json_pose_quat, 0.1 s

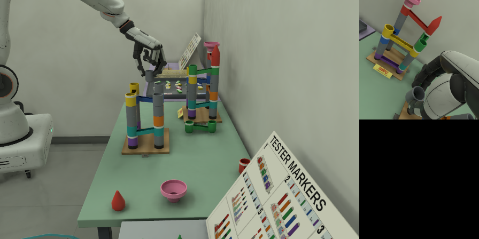R 588 266 251, 1 0 -100, 97 -24 1, 28, tips 21 39 177, 34 89 179, 9 90 178, -15 60 80, -31 59 72. Base. Camera 359 -988 556, 26 89 -38, 96 -28 0
{"arm": {"position": [0.588, 0.266, 0.251], "rotation": [0.002, 0.786, 0.618, 0.004], "gripper": 0.028, "thumb": [0.021, 0.039, 0.177], "index": [0.034, 0.089, 0.179], "middle": [0.009, 0.090, 0.178], "ring": [-0.015, 0.060, 0.080], "little": [-0.031, 0.059, 0.072]}, "base": [0.000, 0.000, 0.000]}

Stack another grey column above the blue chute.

{"arm": {"position": [0.596, 0.224, 0.276], "rotation": [0.010, 0.788, 0.615, 0.000], "gripper": 0.014, "thumb": [0.023, 0.056, 0.173], "index": [0.033, 0.079, 0.176], "middle": [0.009, 0.084, 0.176], "ring": [-0.015, 0.061, 0.080], "little": [-0.030, 0.059, 0.073]}}
